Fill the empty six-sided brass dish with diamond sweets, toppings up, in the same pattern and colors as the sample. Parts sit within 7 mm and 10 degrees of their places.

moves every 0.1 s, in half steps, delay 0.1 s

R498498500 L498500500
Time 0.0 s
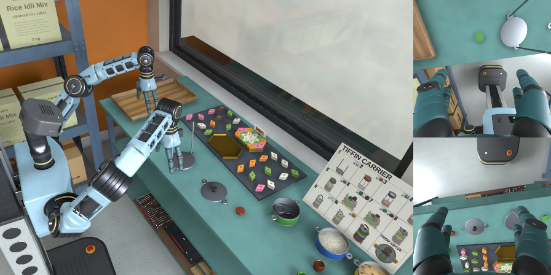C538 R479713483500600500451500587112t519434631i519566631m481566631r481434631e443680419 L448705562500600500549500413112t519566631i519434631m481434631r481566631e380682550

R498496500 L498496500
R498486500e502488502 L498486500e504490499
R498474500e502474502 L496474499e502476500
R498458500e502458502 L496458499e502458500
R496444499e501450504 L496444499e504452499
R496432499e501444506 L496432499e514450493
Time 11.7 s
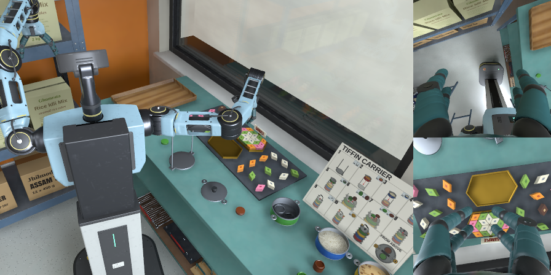C538 R557725567487599493455500589032t519476631i519524631m481524631r481476631e533683502 L333662580500600500593500536112t519566631i519434631m481434631r481566631e335640510

R494584396494510517500
R494586396494510517500
R493588398495508515500
R493588398493508515500e481524447
R494586403493508513500e481526453
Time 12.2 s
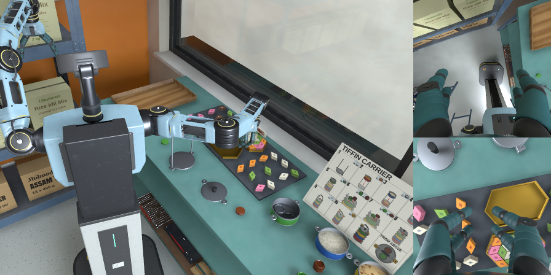C538 R556743546476597490461500592032t519476631i519524631m481524631r481476631e529683486 L333662580500600500593500536112t519566631i519434631m481434631r481566631e335640511

R493574417495506513500
R496560434496506509500e489506477
R497536458
hold
hold
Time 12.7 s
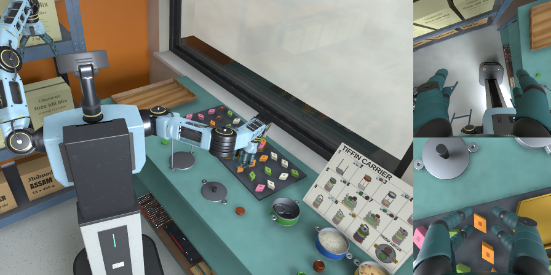C538 R555757530468594489465500594032t519476631i519524631m481524631r481476631e526686479 L333662580500600500593500536112t519566631i519434631m481434631r481566631e335640511

hold
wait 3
R500498500
hold
hold
hold
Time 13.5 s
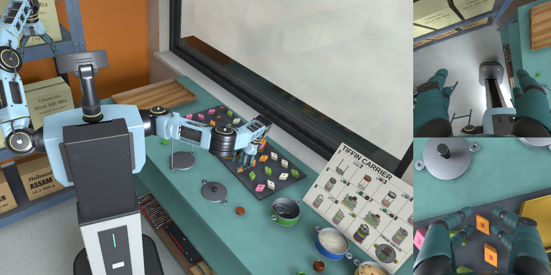C538 R555758530468594488466500594032t519476631i519524631m481524631r481476631e526686479 L333662580500600500593500536112t519566631i519434631m481434631r481566631e335640511

Rt500496500i500504500m500504500r500496500
R497502497500498500500
R493506496500496500500
R491510496
R493512496
R495512497
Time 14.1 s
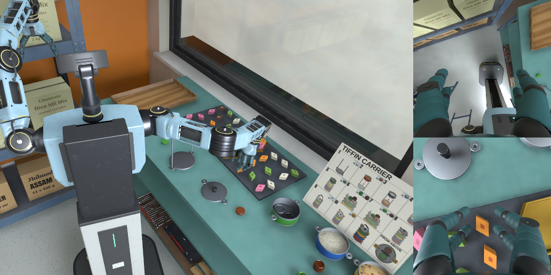C538 R554759530468594488464500593039t519472631i519528631m481528631r481472631e526686479 L333662580500600500593500536112t519566631i519434631m481434631r481566631e335640511

R498512498e503492507
R498512498
R498514498
R498514498e503492507
R498512498e504490509
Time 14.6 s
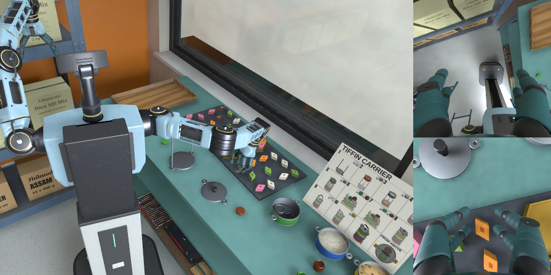C538 R554762530468594487464500593040t519472631i519528631m481528631r481472631e526685480 L333662580500600500593500536112t519566631i519434631m481434631r481566631e335640511

R501510496e504484511
R500508498e504484511
R500506498e504486511
R498506498e504486511
R498498498e500500500
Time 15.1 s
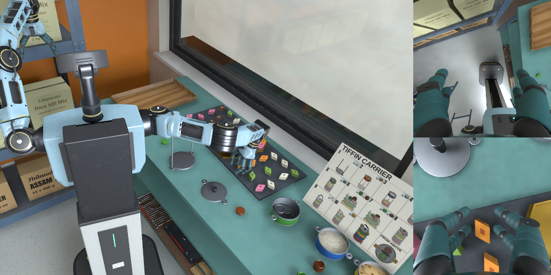C538 R554764530468594488464500593040t519472631i519528631m481528631r481472631e527683482 L333662580500600500593500536112t519566631i519434631m481434631r481566631e335640510

hold
hold
hold
hold
hold
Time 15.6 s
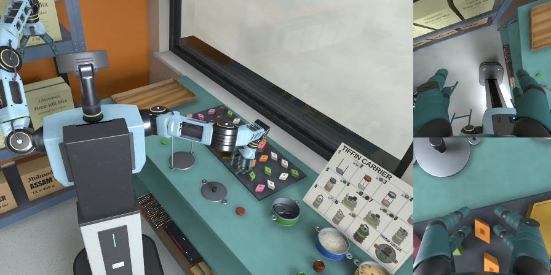C538 R554764530468594488464500593040t519472631i519528631m481528631r481472631e527683481 L333662580500600500593500536112t519566631i519434631m481434631r481566631e335640511

Rt500502500i500499500m500499500r500501500
R500496498500498500500i500497500m500497500r500503500
R502490498t500506498i500491498m500492498r500508498
R502488498t500502500i500498500m500498500r500502500
R502488498t500505499i500494499m500494499r500506499
